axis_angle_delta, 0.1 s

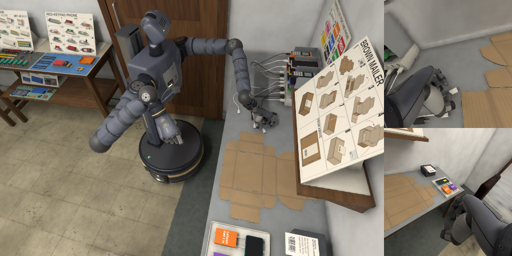R 419 -399 1040, 24 24 -94, 71 -70 0, 13, tips 17 28 106, 17 67 108, 6 43 74, -10 40 66, -22 39 60. L 686 5 793, 19 -27 -94, -81 -59 0, 10, tips 18 -29 106, 18 -65 108, 7 -43 74, -10 -40 66, -21 -39 60. Base. Camera 768 -862 1804, -34 54 -77, 88 46 -6

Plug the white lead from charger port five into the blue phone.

right position: 0.0 0.0 0.0; gripper: 1.3; thumb: 0.0 -0.1 0.0; index: 0.0 0.1 -0.1; middle: 0.0 0.0 0.0; ring: 0.0 0.0 0.0; little: 0.0 0.0 0.0
left position: -0.1 -0.4 -1.3; rotation: 0.14 0.04 0.99 3.5; gripper: 1.0; thumb: 0.0 0.0 0.0; index: 0.0 0.0 0.0; middle: 0.0 0.0 0.0; ring: 0.0 0.0 0.0; little: 0.0 0.0 0.0
base: 0.0 0.0 0.0
